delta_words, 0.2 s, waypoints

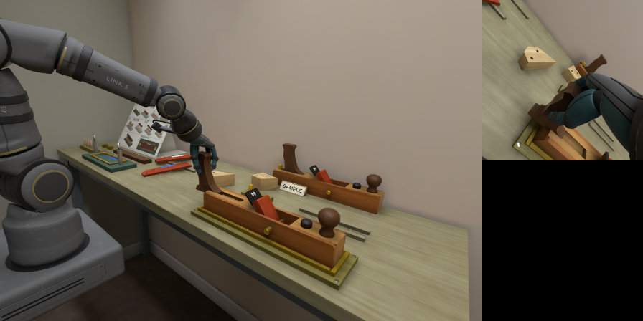R -100 218 678, 3 100 -1, 64 -1 77, 19, tips 13 24 104, 18 55 105, 4 55 105. Base. Camera 335, 1 27 96, 100 -3 0

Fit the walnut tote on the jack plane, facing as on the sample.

R right 24 down 1 near 21 tipaway 0 close 15t502520493i499487496m500492498 B500500500
